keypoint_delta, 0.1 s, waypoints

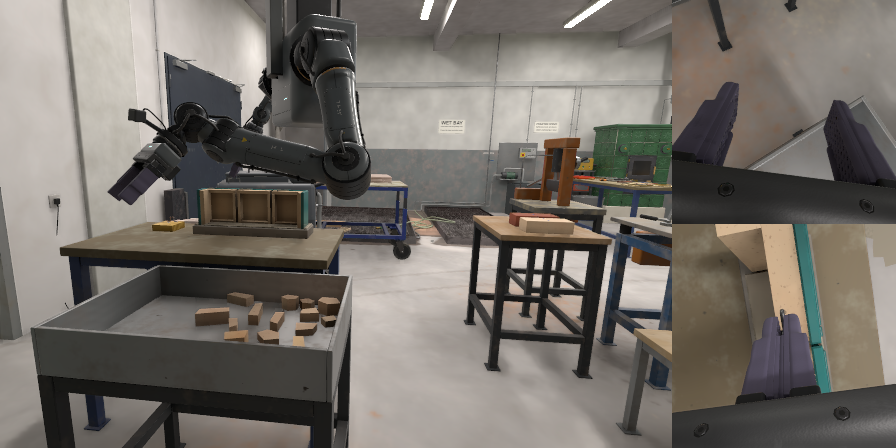R -458 95 1696, -47 88 5, 12 0 99, 3. L -422 85 747, -52 70 -49, -69 0 73, 68. Base. Camera 1141, 0 18 98, 100 -1 0

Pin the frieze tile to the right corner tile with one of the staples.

R511511499500500507499500498 L499499500501501499501500500 B500500500
